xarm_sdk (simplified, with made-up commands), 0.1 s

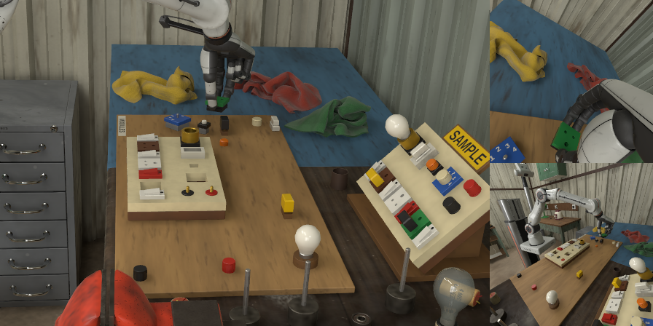R 751 185 81, 0 0 -100, 66 75 0, 41, tips 21 35 176, 34 97 178, 9 97 177, -14 60 80, -31 60 73. Base. Camera 56 -1556 755, 37 83 -41, 92 -38 6
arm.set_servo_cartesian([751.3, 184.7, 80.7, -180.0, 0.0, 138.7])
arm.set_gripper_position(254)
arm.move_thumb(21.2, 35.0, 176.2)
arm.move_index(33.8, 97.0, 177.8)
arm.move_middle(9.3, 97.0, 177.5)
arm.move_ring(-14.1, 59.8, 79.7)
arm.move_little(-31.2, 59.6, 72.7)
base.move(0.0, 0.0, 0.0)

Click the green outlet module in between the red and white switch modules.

arm.set_servo_cartesian([736.1, 165.9, 101.9, -179.9, 0.0, 124.2])
arm.set_gripper_position(163)
arm.move_thumb(22.4, 52.3, 172.5)
arm.move_index(32.5, 88.4, 175.5)
arm.move_middle(8.9, 88.0, 174.5)
arm.move_ring(-15.1, 61.6, 78.8)
arm.move_little(-30.7, 59.5, 72.7)
base.move(0.1, -0.2, 0.0)
